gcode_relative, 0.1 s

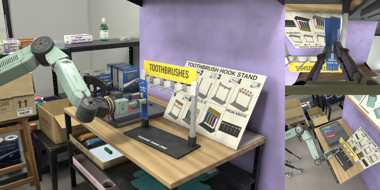R 840 -324 998, 97 22 -9, -22 97 0, 22. Base. Camera 304 -1253 1350, 49 82 -29, 86 -51 0

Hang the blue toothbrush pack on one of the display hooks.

G91 G1 X3.9 Y0.7 Z-0.3 A0.0 B0.0 C0.0 S19.9
